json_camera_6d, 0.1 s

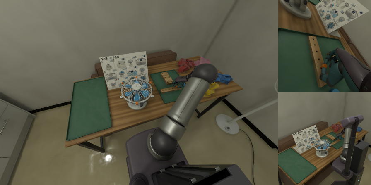R 357 -55 897, -3 60 80, -89 -39 25, 3, tips 18 33 107, 19 59 108, 7 44 67, -9 40 60, -21 39 54. Base. Camera 708, 0 -61 -79
{"arm": {"position": [0.357, -0.055, 0.897], "rotation": [-0.460, 0.699, -0.547, -0.887, -0.385, 0.253], "gripper": 0.003, "thumb": [0.018, 0.033, 0.107], "index": [0.019, 0.059, 0.108], "middle": [0.007, 0.044, 0.067], "ring": [-0.009, 0.040, 0.060], "little": [-0.021, 0.039, 0.054]}, "base": [0.000, 0.000, 0.000]}

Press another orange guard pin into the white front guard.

{"arm": {"position": [0.338, -0.067, 0.858], "rotation": [-0.366, 0.732, -0.574, -0.930, -0.312, 0.196], "gripper": 0.000, "thumb": [0.018, 0.039, 0.103], "index": [0.020, 0.050, 0.104], "middle": [0.007, 0.044, 0.065], "ring": [-0.010, 0.041, 0.058], "little": [-0.021, 0.040, 0.052]}, "base": [0.000, 0.000, 0.000]}
